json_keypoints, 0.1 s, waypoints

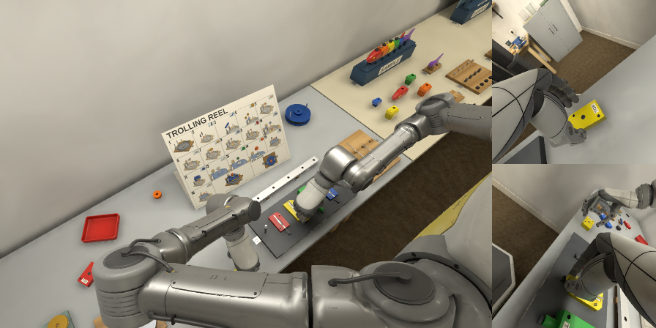R 384 6 44, -1 0 -100, -3 100 0, 0, tips 17 38 134, 17 61 135, 7 49 68, -11 47 60. L 376 278 41, 0 0 -100, 100 -9 0, 49, tips 13 -18 134, 25 -84 135, 7 -83 135, -11 -43 71. Base. Camera 157 421 952, 47 -35 -81, -60 -80 -1
{"right": {"points": [385.2, 5.9, 163.6, 384.3, -4.4, 43.7, 383.8, 15.7, 43.6], "thumb": [16.6, 38.4, 133.7], "index": [17.3, 60.8, 135.2], "middle": [7.2, 48.8, 67.8], "ring": [-10.6, 46.8, 60.4]}, "left": {"points": [376.5, 278.2, 161.2, 410.8, 274.7, 41.1, 341.7, 281.0, 41.3], "thumb": [13.2, -17.8, 133.7], "index": [25.3, -83.5, 135.1], "middle": [6.5, -83.3, 135.0], "ring": [-10.7, -43.3, 71.0]}, "base": [0.0, 0.0, 0.000]}

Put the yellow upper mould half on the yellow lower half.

{"right": {"points": [389.7, 7.3, 161.1, 385.6, -3.4, 41.2, 384.5, 16.6, 41.1], "thumb": [19.4, 63.1, 122.9], "index": [22.3, 36.5, 124.0], "middle": [7.1, 48.7, 67.6]}, "left": {"points": [376.8, 279.0, 152.5, 410.5, 275.3, 32.5, 342.6, 281.5, 32.6], "thumb": [13.4, -19.2, 133.8], "index": [25.2, -82.1, 135.1], "middle": [6.5, -81.8, 135.0], "ring": [-10.5, -43.5, 69.5]}, "base": [0.0, -0.6, 0.000]}
